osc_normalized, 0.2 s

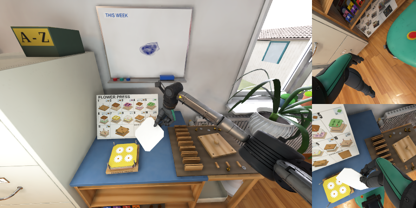R 571 -36 1009, -18 62 -77, 55 -58 -60, 0, tips 15 41 124, 24 53 126, 6 54 125, -10 43 56, -22 42 51. L 50 374 457, -34 19 -92, -94 -2 34, 96, tips 15 12 123, 21 -106 124, 4 -106 125, -13 -107 122, -28 -104 102. Base. Head -3 26. Camera 120 -5 1392, 87 -5 -50, -6 -100 0

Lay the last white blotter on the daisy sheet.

[-0.055, 0.146, -0.076, 0.121, 0.132, -0.160, 1.00, 0.000, 0.000, 0.000, 0.000, 0.000, 0.000, 0.000, 0.000, 0.000, 0.000, 0.000, 0.000, 0.000, 0.000, 0.000, 0.000, 0.000, 0.000, 0.000, 0.000, 0.000, -1.00, 0.000, 0.000, 0.000, 0.000, 0.000, 0.000, 0.000, 0.000, 0.000, 0.000, 0.000, 0.000, 0.000, 0.000, 0.000, 0.000, 0.000, 0.000, 0.000, 0.000]
